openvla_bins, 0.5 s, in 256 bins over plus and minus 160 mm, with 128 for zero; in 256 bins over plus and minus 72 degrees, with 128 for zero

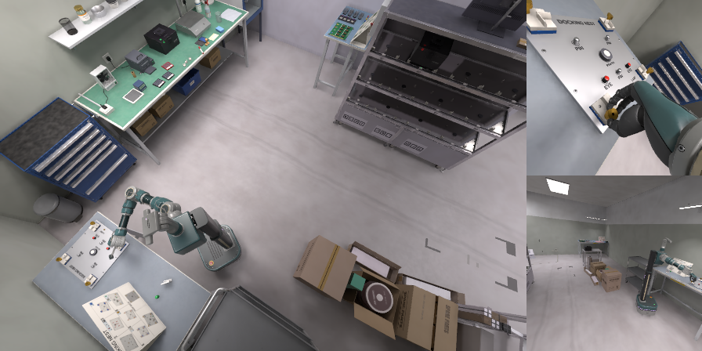R -1060 511 1597, 0 42 91, -99 -15 7, 14, tips 11 31 124, 26 59 125, 1 62 125, -10 43 56, -22 41 51. Base. Camera 2585, 1 -42 -91

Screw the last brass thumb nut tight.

128 127 128 128 136 146 4 129 129 128 127 127 127 129 128 128 128 128 128 128 128 128 128 128 128
